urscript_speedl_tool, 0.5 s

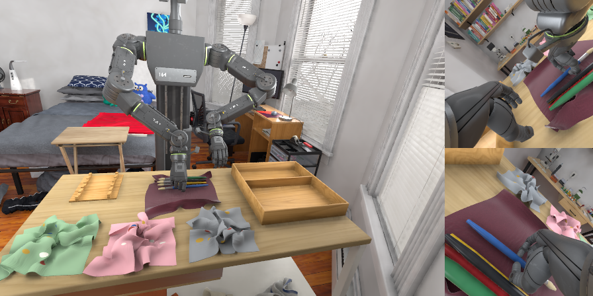R -122 497 771, -4 98 17, 23 18 -96, 3, tips 14 27 90, 16 48 92, 6 38 54, -8 35 48, -18 35 44. L 5 420 874, 5 99 -17, -25 17 95, 44, tips 13 -11 105, 18 -67 105, 3 -68 105, -11 -68 102, -23 -70 91. Base. Camera 499, 3 37 93, 100 -8 0

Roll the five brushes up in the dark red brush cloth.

speedl(in_tool([-0.001, 0.008, -0.002, 0.00, 0.00, 0.00]), a=5) # right
rq_move(237) # right
set_thumb([-0.001, -0.011, 0.003]) # right
set_index([-0.002, 0.012, 0.003]) # right
set_middle([0.000, 0.000, 0.000]) # right
set_ring([0.000, 0.000, 0.000]) # right
set_little([0.000, 0.000, 0.000]) # right
speedl(in_tool([0.000, 0.000, 0.000, 0.00, 0.00, 0.00]), a=5) # left
rq_move(115) # left
set_thumb([0.000, 0.000, 0.000]) # left
set_index([0.000, 0.000, 0.000]) # left
set_middle([0.000, 0.000, 0.000]) # left
set_ring([0.000, 0.000, 0.000]) # left
set_little([0.000, 0.000, 0.000]) # left
set_base([0.000, 0.000, 0.000])
